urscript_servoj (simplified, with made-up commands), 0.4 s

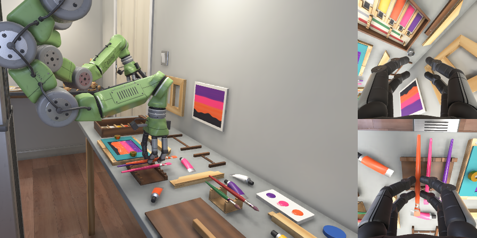R joints -3 -44 63 87 53 -139 -36, 348 -181 66, -4 0 -100, -4 100 0, 5, tips 18 -9 146, 18 12 145, -18 11 146, -18 -11 145. L joints 32 -15 66 78 76 -139 -113, 507 354 229, 44 -16 -88, 76 60 27, 33, tips 19 24 146, 18 -25 146, -18 -24 147, -18 24 146. Torso joints 749. Base. Camera 4 -924 419, 49 84 -25, 87 -49 7
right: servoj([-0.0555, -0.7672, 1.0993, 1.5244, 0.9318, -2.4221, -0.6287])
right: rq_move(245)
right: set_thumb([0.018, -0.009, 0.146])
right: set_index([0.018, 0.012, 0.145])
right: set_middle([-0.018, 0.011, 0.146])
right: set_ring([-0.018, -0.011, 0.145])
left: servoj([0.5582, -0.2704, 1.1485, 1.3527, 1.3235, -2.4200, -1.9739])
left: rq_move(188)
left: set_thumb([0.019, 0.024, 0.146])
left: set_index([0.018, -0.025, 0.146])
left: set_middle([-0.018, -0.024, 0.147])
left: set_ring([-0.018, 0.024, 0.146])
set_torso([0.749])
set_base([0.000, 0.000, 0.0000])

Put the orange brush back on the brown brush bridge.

right: servoj([-0.0545, -0.7529, 1.0755, 1.5306, 0.9061, -2.4000, -0.6485])
right: rq_move(255)
right: set_thumb([0.018, 0.006, 0.138])
right: set_index([0.018, -0.010, 0.134])
right: set_middle([-0.018, -0.010, 0.136])
right: set_ring([-0.018, 0.008, 0.136])
left: servoj([0.5576, -0.2689, 1.1479, 1.3515, 1.3228, -2.4197, -1.9737])
left: rq_move(187)
left: set_thumb([0.018, 0.025, 0.146])
left: set_index([0.018, -0.025, 0.147])
left: set_ring([-0.018, 0.025, 0.146])
